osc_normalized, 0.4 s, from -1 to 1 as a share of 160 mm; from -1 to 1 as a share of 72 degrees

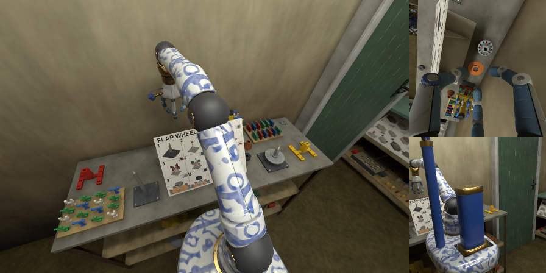R 617 83 309, 1 1 -100, 99 -13 1, 49, tips 0 -32 146, 28 16 147, -28 16 146. Base. Camera 17 127 748, 67 -21 -72, -30 -96 0

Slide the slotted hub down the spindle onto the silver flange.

[0.128, 0.094, -0.455, 0.000, 0.000, 0.000, 0.31, 0.000, 0.000, 0.000, 0.000, 0.000, 0.000, 0.000, 0.000, 0.000, 0.000, -0.002, 0.000]
